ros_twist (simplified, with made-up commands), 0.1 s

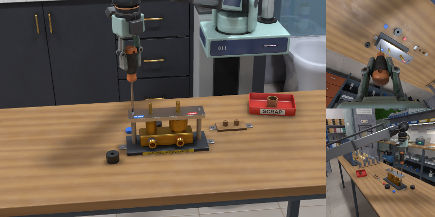R 831 -457 272, 0 0 -100, -53 85 0, 30. Base. Camera 2130 -461 798, -89 6 -46, 8 100 -2

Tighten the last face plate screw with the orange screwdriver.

twist: {linear: {x: 0.000, y: 0.000, z: 0.000}, angular: {x: -0.01, y: -0.01, z: -2.14}}
gripper: {position: 0.021}
cmd_vel: {linear: {x: 0.000, y: 0.000}, angular: {z: 0.00}}
